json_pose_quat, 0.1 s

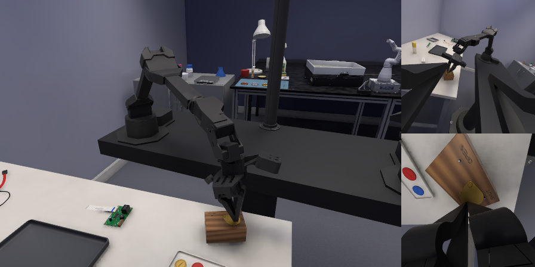R 395 35 58, 18 26 -95, -97 -10 -21, 1. L 315 299 285, 3 -99 -17, -100 -4 8, 66. Camera 824 150 463, -83 -38 -41, -41 91 -2
{"right": {"position": [0.395, 0.035, 0.058], "rotation": [0.160, -0.741, 0.652, 0.021], "gripper": 0.001}, "left": {"position": [0.315, 0.299, 0.285], "rotation": [0.468, 0.568, -0.510, 0.446], "gripper": 0.066}}

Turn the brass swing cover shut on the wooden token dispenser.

{"right": {"position": [0.390, 0.033, 0.078], "rotation": [0.158, -0.742, 0.651, 0.023], "gripper": 0.016}, "left": {"rotation": [0.468, 0.568, -0.509, 0.447]}}
